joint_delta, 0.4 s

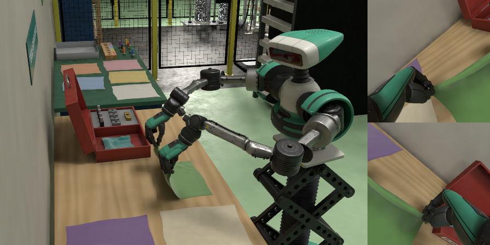R joints 91 36 -81 90 -127 74 -122, 627 -111 127, 0 0 -100, 100 -2 0, 0, tips 15 36 126, 23 48 125, 6 48 125, -10 43 56, -22 42 51. L joints 86 37 -74 90 52 -74 52, 628 119 127, 0 0 -100, -100 3 0, 0, tips 21 -44 124, 22 -56 127, 5 -35 117, -10 -43 56, -22 -42 51. Torso joints 228. Base. Camera 978 1469 951, -26 -87 -41, -96 28 2

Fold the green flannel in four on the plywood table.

R497520500541495510519501t504536483i496484493m499486491r500500500l500500500 L497518498544495486526500t499472485i498521491m500501500r500500500l501501501 B500500500
